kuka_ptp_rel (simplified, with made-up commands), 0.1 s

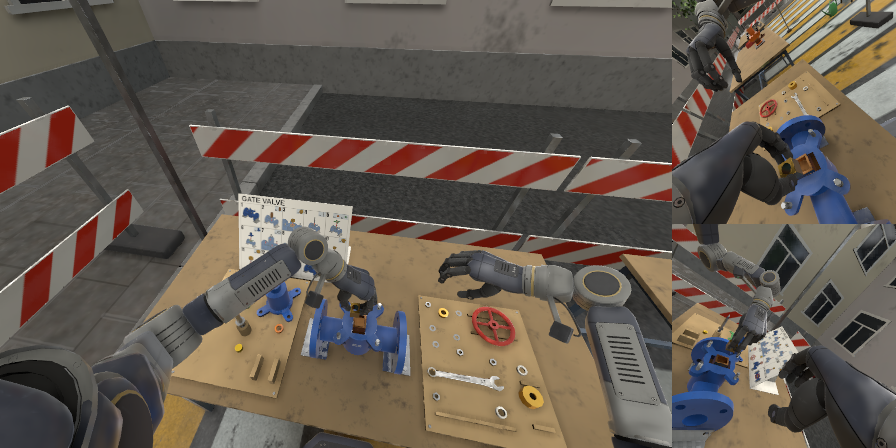R joints 70 40 -64 89 95 -79 -66, 475 -201 1048, 18 42 -89, 34 82 46, 40, tips 15 19 125, 21 74 126, 4 75 125, -12 75 122, -27 77 109. L joints 34 44 -75 88 69 -73 -43, 431 14 956, -3 1 -100, -7 100 1, 19, tips 15 -28 124, 24 -61 125, 6 -62 125, -10 -43 56, -22 -41 51. Torso joints 701. Base. Camera 115 12 1565, 70 12 -70, 17 -99 0

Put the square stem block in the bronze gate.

R: PTP_REL {A1 -0.02, A2 0.06, A3 0.03, A4 0.05, A5 0.03, A6 -0.01, A7 0.09}
R: GRIP(40.2)
L: PTP_REL {A1 -0.66, A2 -0.15, A3 -0.92, A4 -1.12, A5 -0.04, A6 1.25, A7 -0.61}
L: GRIP(4.2)
